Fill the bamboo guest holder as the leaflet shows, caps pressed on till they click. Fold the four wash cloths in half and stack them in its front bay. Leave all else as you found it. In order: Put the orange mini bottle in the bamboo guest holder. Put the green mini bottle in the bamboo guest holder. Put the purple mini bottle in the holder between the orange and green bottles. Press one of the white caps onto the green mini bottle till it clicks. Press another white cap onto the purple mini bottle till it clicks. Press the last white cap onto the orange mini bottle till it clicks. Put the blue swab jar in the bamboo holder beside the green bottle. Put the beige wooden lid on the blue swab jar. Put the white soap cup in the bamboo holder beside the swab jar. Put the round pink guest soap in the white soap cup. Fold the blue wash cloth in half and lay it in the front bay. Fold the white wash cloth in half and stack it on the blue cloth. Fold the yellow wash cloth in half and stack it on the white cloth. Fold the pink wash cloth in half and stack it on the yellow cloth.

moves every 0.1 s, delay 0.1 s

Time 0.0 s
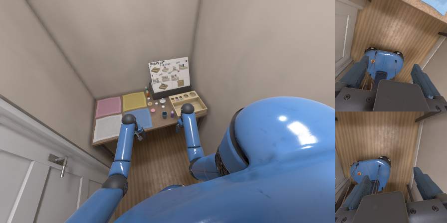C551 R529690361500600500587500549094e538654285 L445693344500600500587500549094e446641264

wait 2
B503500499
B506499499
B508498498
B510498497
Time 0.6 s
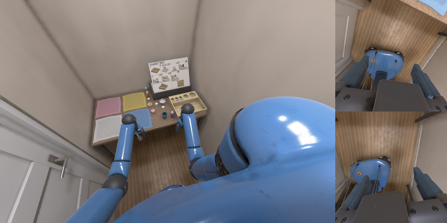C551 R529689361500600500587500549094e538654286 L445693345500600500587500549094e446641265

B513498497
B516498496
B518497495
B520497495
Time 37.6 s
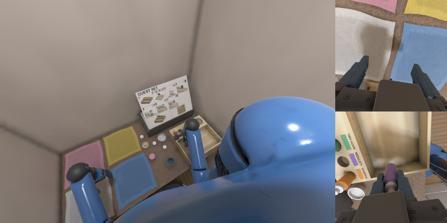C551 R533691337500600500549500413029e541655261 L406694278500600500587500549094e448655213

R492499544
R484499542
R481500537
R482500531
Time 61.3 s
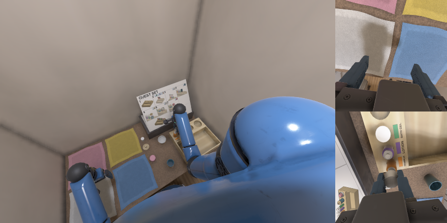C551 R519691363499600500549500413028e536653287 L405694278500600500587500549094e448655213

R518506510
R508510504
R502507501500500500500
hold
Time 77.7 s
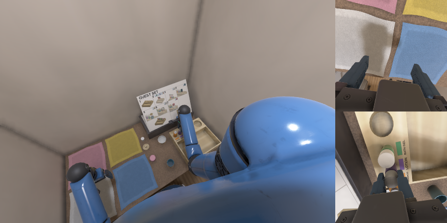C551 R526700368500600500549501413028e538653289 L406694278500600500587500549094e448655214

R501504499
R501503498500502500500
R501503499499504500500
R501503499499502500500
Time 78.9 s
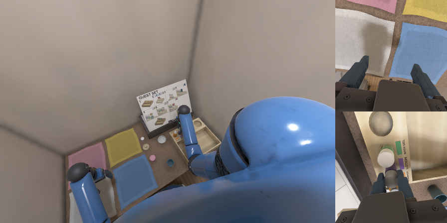C551 R525700368500600500549500413028e537653289 L405694278500600500587500549094e448655214

hold
R500503501500501500500
R501503502500504500500
R502503501
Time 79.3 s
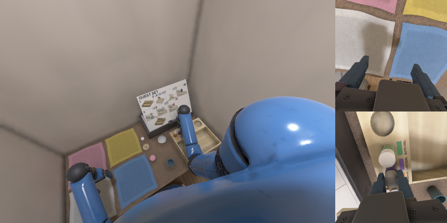C551 R525700368500600500549500413028e537653290 L406694278500600500587500549094e448655214

R502504500500500500500
R501503500500497500500
R502503500500497500500
R502503499
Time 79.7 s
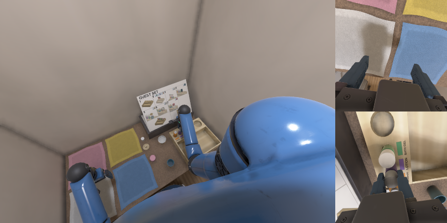C551 R526700368499600500550500414028e538653290 L406694278500600500587500549094e448655214

R502504498500503500500
R502504498500504499500
R501503498500501499500
R500503498499497500500
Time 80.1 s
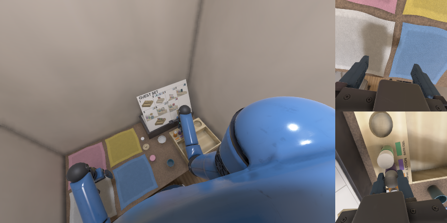C551 R526700367500600501548501412028e538653289 L406694278500600500587500549094e448655214

R499504498499496500500
R500504499499499499500
R500503498499503500500
R499503498500504500500
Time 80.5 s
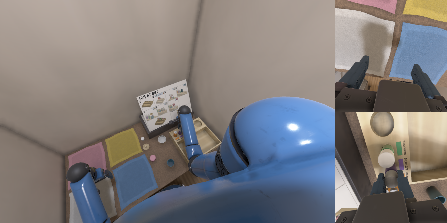C551 R526700367499600500549501413028e538653289 L406694278500600500587500549094e448655213

R499504498
R499504499499498500500
R498503500499496500500
hold
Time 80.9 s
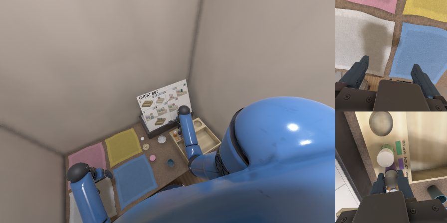C551 R525700367500600501550501413028e537653289 L405694278500600500587500549094e448655214

R499504500499501500500
R499504501499503501500
R499503501
R499503501500499500500
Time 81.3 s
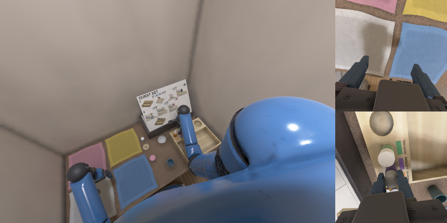C551 R525700368500600500548500412028e537653290 L405694278500600500587500549094e448655214

R500503501500497500500
R500503502
R500503502500500500500
R501504502500503500500
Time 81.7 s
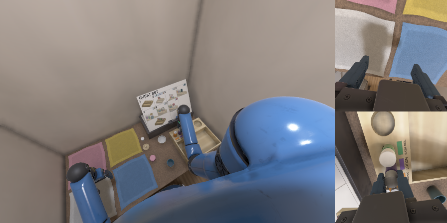C551 R525700368500600500550500414028e537653290 L406694278500600500587500549094e448655214

R501503501
R501503501
hold
R501503501
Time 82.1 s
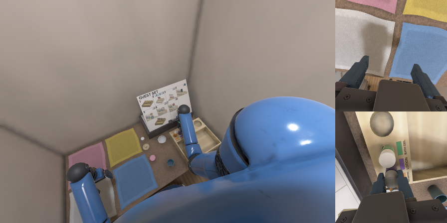C551 R525700368500600500548500412028e537653290 L406694278500600500587500549094e448655214

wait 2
R501504501500499500500
R501506501
R500508501
R500509501
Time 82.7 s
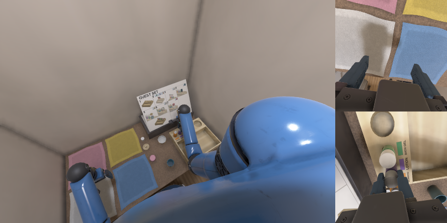C551 R526700368500600500549500413028e537652291 L406694278500600500587500549094e448655214

R500509501
hold
R501510502
hold
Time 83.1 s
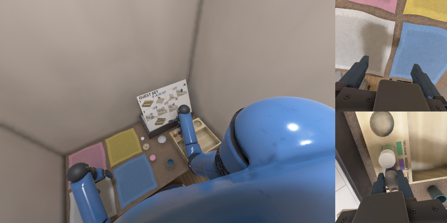C551 R526700369500600500549500413028e537652291 L406694279500600500587500549094e448655214

hold
hold
R500511501
hold
hold
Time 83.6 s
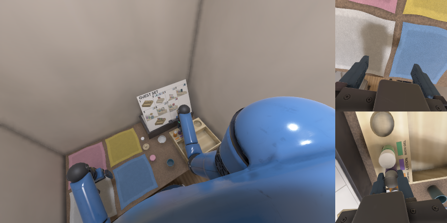C551 R526700369500600500549500413028e537652291 L406694279500600500587500549094e448655214

R501510501
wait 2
R501507501
R501503501
R500500501
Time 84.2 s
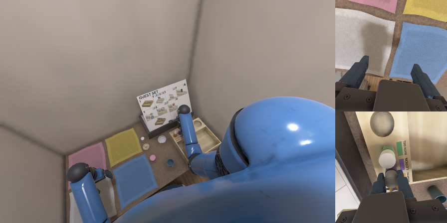C551 R526700368500600500549500413028e537652291 L406694278500600500587500549094e448655214

R500497501
R500495501
R500495500
hold
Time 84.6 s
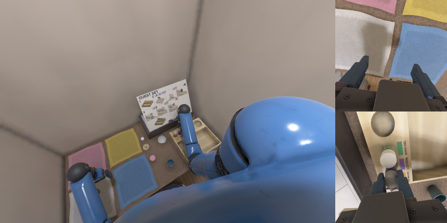C551 R526699368500600499549500413028e537652290 L406694278500600500587500549094e448655213

R501499500501500500500
hold
hold
R500503500
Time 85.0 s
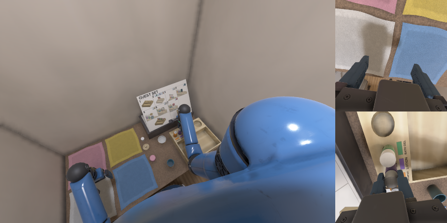C551 R526699368499600500549500413028e537653290 L406694278500600500587500549094e448655213

R500505499
hold
R500501499500500500514
hold
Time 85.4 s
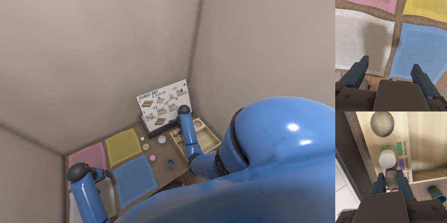C551 R526700368500600500549500413028e537653289 L406694278500600500587500549094e448655213

hold
hold
hold
hold
R500491500
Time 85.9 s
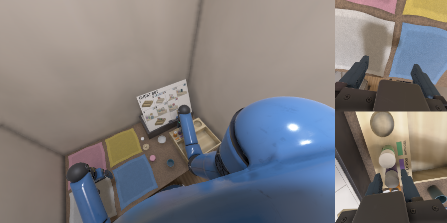C551 R526700368500600500549500413042e537653289 L406694278500600500587500549094e448655213

R498483499500499500500
R487482494
R475484489
R467491485
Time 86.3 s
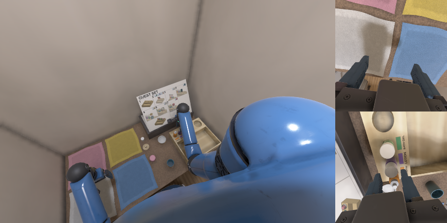C551 R520693365500600500550500413042e536653289 L405694278500600500587500549094e448655213

R462499482
R460502481
R460501482500500500500
R460501483
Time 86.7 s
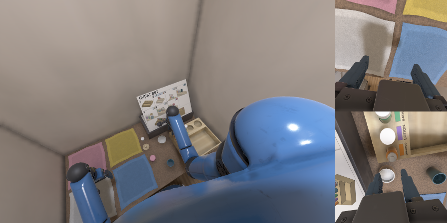C551 R505693358500600500550500413042e534653286 L406694278500600500587500549094e448655213

R459502485
R458503489
R457503492
R456504495
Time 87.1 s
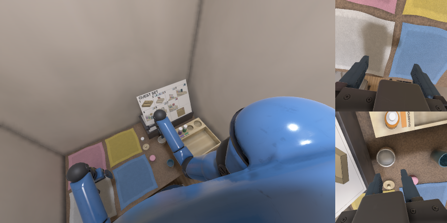C551 R484694352501600500550500413042e528652287 L405694278500600500587500549094e448655213

R456504498
R456504500
R457504501
R457505502
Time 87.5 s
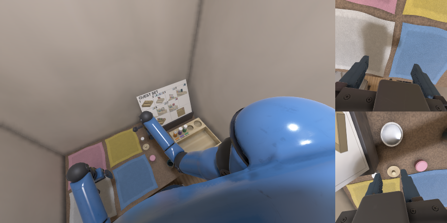C551 R466696351501600500550500413042e520650292 L406694278500600500587500549094e448655213

R458508504
R464516508
R473525512
R484529514
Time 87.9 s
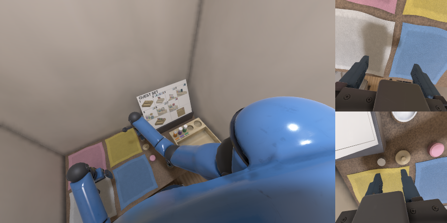C551 R449702354501600500550500413042e509644299 L406694278500600500587500549094e448655213

R493528514
R498523511
R500516508
R500508504
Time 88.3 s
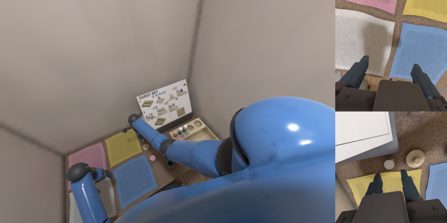C551 R446713359500600500550500413042e503638304 L406694278500600500587500549094e448655213

hold
hold
hold
R501502500 L500502500
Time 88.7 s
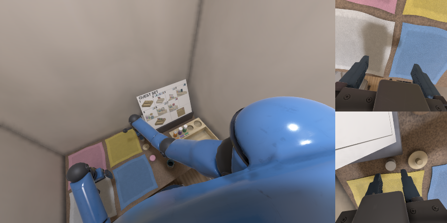C551 R446714360500600500550500413042e502638306 L406694278500600500587500549094e448655213

R501507500e500507500 L500507500e500507500
R500511500e500512500 L500511500e500513500
R500509500e500512500 L500509500e500512500
L500503500
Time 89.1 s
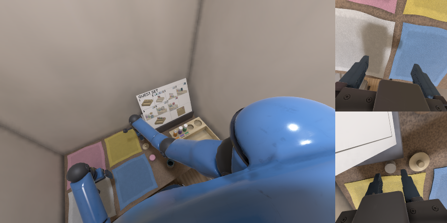C551 R446714360500600500550500413042e502638306 L405694278500600500587500549094e448655213

hold
hold
hold
R500500500
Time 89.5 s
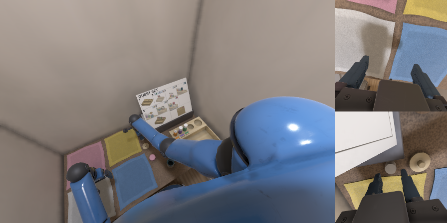C551 R446714360500600500550500413042e502638306 L405694278500600500587500549094e448655213

R500501500
R500503500
R500505500
R500505500
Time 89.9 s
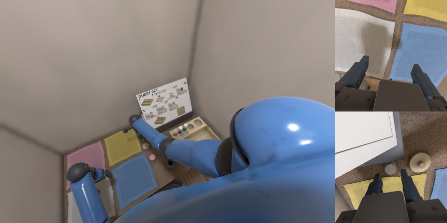C551 R446715360500600500550500413042e502638306 L406694278500600500587500549094e448655213

R500505500
R500505500
R500505500
R500505500
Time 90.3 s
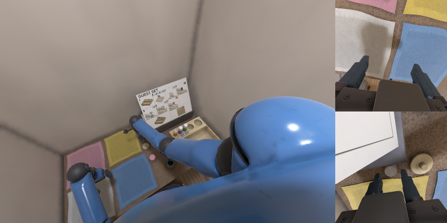C551 R446718360500600500550500413042e501637306 L405694278500600500587500549094e448655213

R500505500
R500505500
R501505500
R500505500
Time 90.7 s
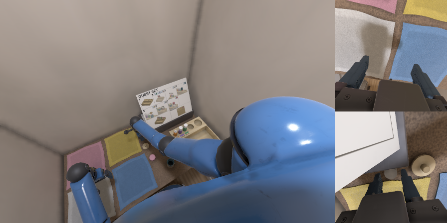C551 R446720360500600500550500413042e501636307 L406694278500600500587500549094e448655213

R500505500
R500505500500501500500
R501506500
R500505500
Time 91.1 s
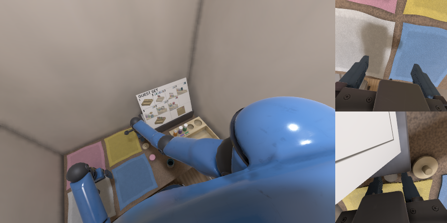C551 R446723360500600500549500413042e499635308 L406694278500600500587500549094e448655213

R500505500500500500497
R500505500500500500497
R500505500
R500503500500500500497
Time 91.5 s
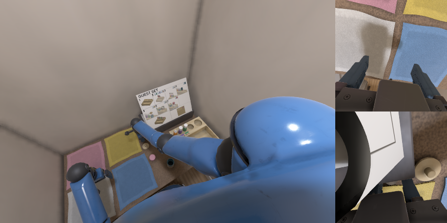C551 R446725360500600500549500413041e499634309 L405694278500600500587500549094e448655213

R500501500
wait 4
R500500500500500500461
hold
R500499500
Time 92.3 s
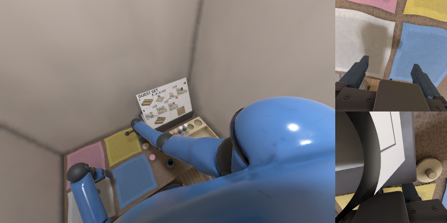C551 R446726360500600500549500413039e498633310 L406694278500600500587500549094e448655213

hold
hold
hold
hold
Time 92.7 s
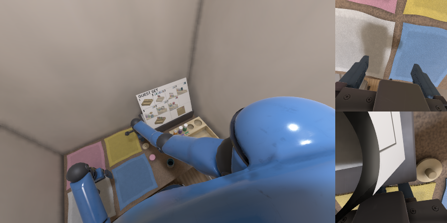C551 R446726360500600500549500413027e498633310 L405694278500600500587500549094e448655213

hold
R500491499
R500481497
R501470493
R504461490500499500500
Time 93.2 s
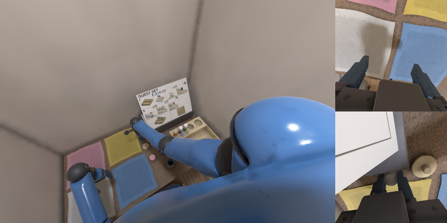C551 R446720359500600500549500413027e500636307 L406694278500600500587500549094e448655213

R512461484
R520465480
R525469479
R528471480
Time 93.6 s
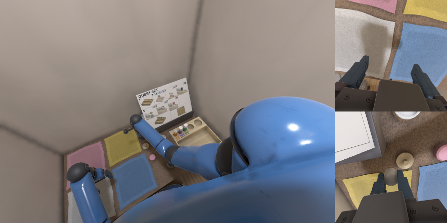C551 R452703352499600501550501413027e509644298 L406694278500600500587500549094e448655213

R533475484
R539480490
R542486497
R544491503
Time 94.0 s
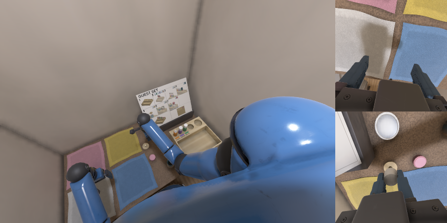C551 R468693346499600501550501413028e520650290 L406694278500600500587500549094e448655213

R545493506
R545495507
R545496510
R544496513
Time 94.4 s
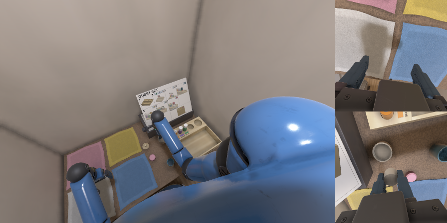C551 R487690349499600500550500413027e529653285 L405694278500600500587500549094e448655213

R542497517
R540499519
R536500519
R531501517
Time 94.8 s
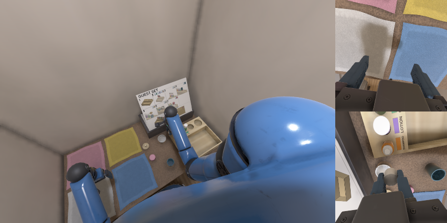C551 R508689357499600500550500413027e534653285 L405694278500600500587500549094e448655213

R522502512 L500500500
R512503507
R505502503
hold
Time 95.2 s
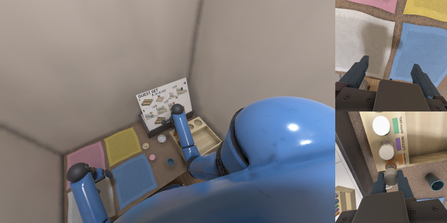C551 R514691361500600500550500413027e535653287 L405694278500600500587500549094e448655213

R500500500
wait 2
R500502500
R500504499
R500505499
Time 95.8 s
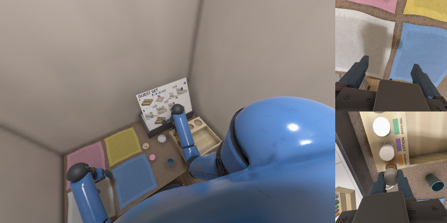C551 R514691361500600500550500413027e535653287 L405694278500600500587500549094e448655213

R500505500
R500505500
R500505500
R500505500
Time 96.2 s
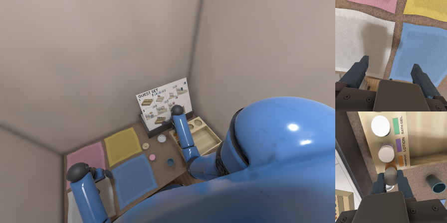C551 R514693361500600500550500413027e536653286 L405694278500600500587500549094e448655213

R501505499
R501505499
R500505500
R500505500
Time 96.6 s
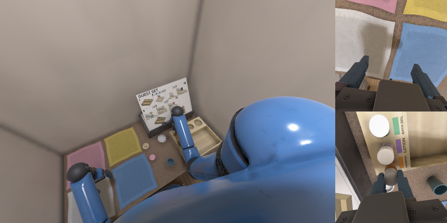C551 R514696361500600500550500413027e536653286 L405694278500600500587500549094e448655213

R500500500
hold
hold
hold
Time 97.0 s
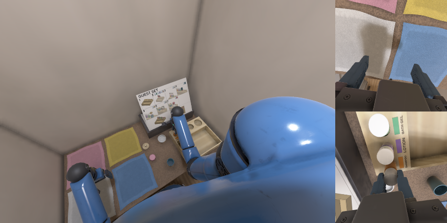C551 R514696361500600500550500413027e536653286 L406694278500600500587500549094e448655213

hold
hold
hold
R500503500
R500506500
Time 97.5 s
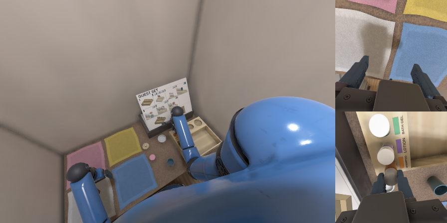C551 R514696361500600500550500413027e536653286 L405694278500600500587500549094e448655213

R500508500
R500509499
R501509500
R501509500
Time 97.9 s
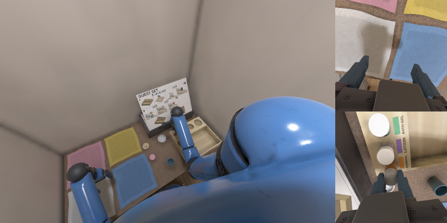C551 R514696362500600501550501413027e536653287 L405694279500600500587500549094e448655214

R500510500
hold
hold
R501511500
hold
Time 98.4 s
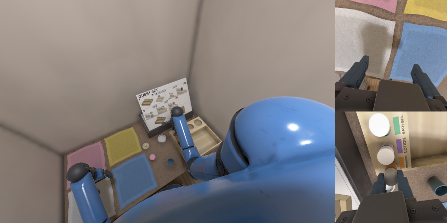C551 R514696362500600501550501413027e536653287 L406694279500600500587500549094e448655214

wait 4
R501507500
R501503500
R500500500
R500497500
